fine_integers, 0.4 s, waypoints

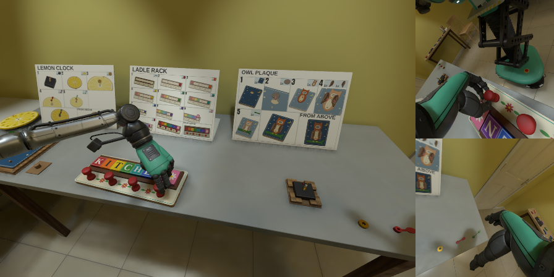R 422 -412 269, -1 0 -100, 69 -72 -1, 96, tips 15 -12 123, 21 106 124, 4 106 125, -13 107 122, -28 104 102. L 430 236 57, 4 0 -100, 56 83 3, 15, tips 15 -33 124, 24 -71 126, 6 -57 122, -10 -43 56, -22 -42 51. Base. Head 11 32. Camera 149 16 494, 75 17 -63, 20 -98 -3
42154,-41250,26930,-29087,-11725,98,9600,1497,-1204,12306,2111,10565,12424,396,10633,12532,-1253,10669,12162,-2814,10437,10222,42989,23631,5729,9049,29661,264,1542,1454,-3330,12375,2427,-7070,12607,568,-5674,12239,-1044,-4312,5572,-2195,-4178,5095,0,0,0,1992,5507

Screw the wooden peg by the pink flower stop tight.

42112,-41148,26996,-29095,-11730,98,9600,1492,-1200,12307,2112,10562,12425,393,10631,12533,-1256,10666,12164,-2815,10434,10224,43018,24142,5621,-4164,30712,145,3297,1467,-2030,12366,2423,-7882,12509,579,-7263,12366,-1044,-4112,5972,-2095,-3978,5295,3,17,-2,2008,5491
